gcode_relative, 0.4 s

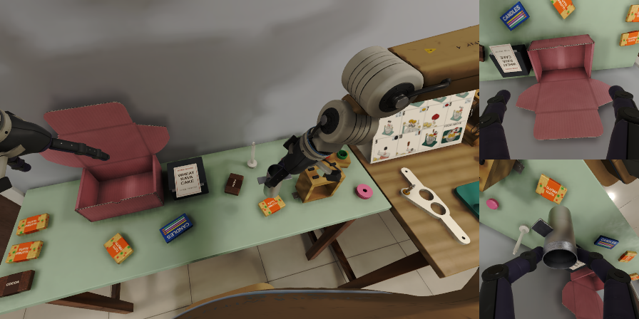R 365 -186 231, 30 26 -92, -65 76 0, 36, tips 0 -26 145, 0 27 146. L 437 250 333, 34 -3 -94, 8 100 0, 126, tips 0 75 146, 0 -74 147. Base. Camera 89 -19 690, 59 -16 -80, -26 -97 0

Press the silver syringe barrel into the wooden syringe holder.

T1 G91 G1 X13.2 Y-87.6 Z27.8 A0.0 B0.0 C0.0 S21.3
T2 G91 G1 X-0.1 Y-0.5 Z0.1
